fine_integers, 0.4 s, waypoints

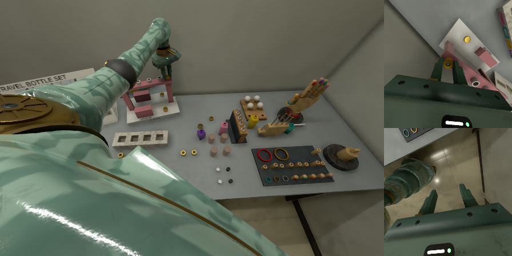R 332 -377 272, -1 0 -100, 51 -86 0, 54. L 544 517 214, 0 0 -100, -98 22 0, 23. Base. Head 35 56. Camera 95 41 664, 46 32 -83, 57 -82 0
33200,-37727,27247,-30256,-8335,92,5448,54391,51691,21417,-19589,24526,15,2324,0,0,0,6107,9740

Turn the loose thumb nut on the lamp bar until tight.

33145,-37761,27249,-30253,-8335,84,5448,54330,51626,21473,-19310,24750,17,3524,-5,-6,0,6097,9743
